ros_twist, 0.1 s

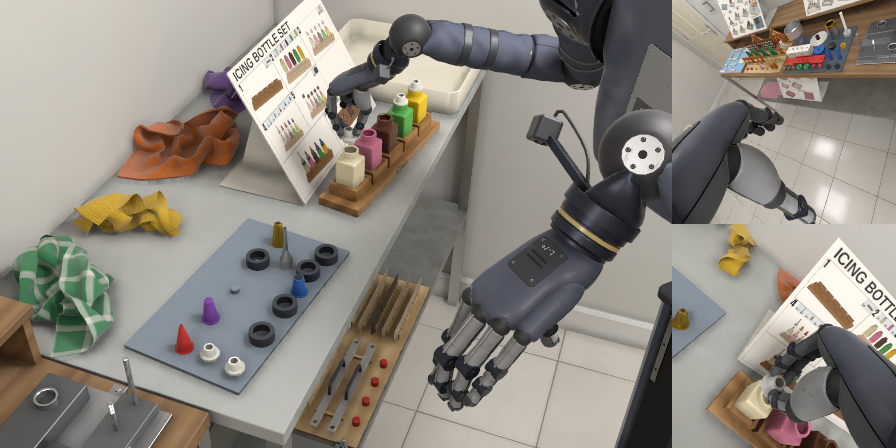R 251 -589 177, 0 0 -100, 70 -71 0, 11, tips 15 31 124, 24 58 126, 6 56 125, -10 43 56, -22 42 51. L 498 201 437, 0 0 -100, -100 0 0, 96, tips 15 12 123, 21 -106 124, 4 -106 125, -13 -107 122, -28 -104 102. Camera 856 610 997, -34 -71 -62, -90 44 0

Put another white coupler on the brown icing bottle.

right_twist: {linear: {x: -0.191, y: -0.146, z: 0.038}, angular: {x: -0.01, y: 0.05, z: -0.33}}
right_gripper: {position: 0.000}
right_thumb: {thumb_x: 0.000, thumb_y: 0.000, thumb_z: 0.000}
right_index: {index_x: 0.000, index_y: 0.000, index_z: 0.000}
right_middle: {middle_x: 0.000, middle_y: 0.000, middle_z: 0.000}
right_ring: {ring_x: 0.000, ring_y: 0.000, ring_z: 0.000}
right_little: {little_x: 0.000, little_y: 0.000, little_z: 0.000}
left_twist: {linear: {x: 0.000, y: 0.000, z: 0.000}, angular: {x: 0.00, y: 0.00, z: 0.00}}
left_gripper: {position: 0.096}
left_thumb: {thumb_x: 0.000, thumb_y: 0.000, thumb_z: 0.000}
left_index: {index_x: 0.000, index_y: 0.000, index_z: 0.000}
left_middle: {middle_x: 0.000, middle_y: 0.000, middle_z: 0.000}
left_ring: {ring_x: 0.000, ring_y: 0.000, ring_z: 0.000}
left_little: {little_x: 0.000, little_y: 0.000, little_z: 0.000}
